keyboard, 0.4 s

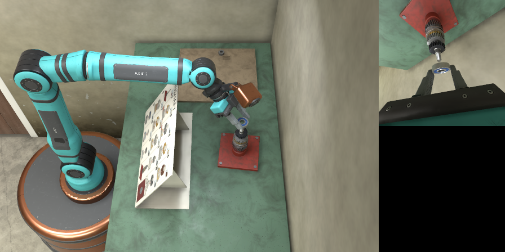R 139 1187 812, 59 73 -35, 51 -1 86, 41. Base. Camera 1399, -3 83 56, 100 4 0

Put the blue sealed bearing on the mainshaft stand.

> f5 s1 x10
